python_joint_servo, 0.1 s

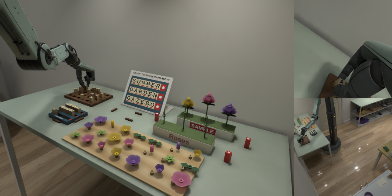R joints -81 32 59 -27 -63 47, 254 683 47, 2 1 -100, 76 65 2, 3, tips 19 39 149, 21 71 150, 8 52 89, -13 48 79. Torso joints 693. Camera 351 -544 445, 22 90 -38, 97 -23 3
arm.servo_j([-1.420, 0.563, 1.030, -0.471, -1.100, 0.817])
arm.gripper.move(0.003)
arm.move_thumb(0.019, 0.039, 0.149)
arm.move_index(0.021, 0.071, 0.150)
arm.move_middle(0.008, 0.052, 0.089)
arm.move_ring(-0.013, 0.048, 0.079)
torso.move(0.693)

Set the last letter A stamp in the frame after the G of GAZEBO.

arm.gripper.move(0.000)
arm.move_thumb(0.020, 0.054, 0.144)
arm.move_index(0.023, 0.057, 0.145)
arm.move_middle(0.008, 0.051, 0.086)
arm.move_ring(-0.013, 0.048, 0.076)
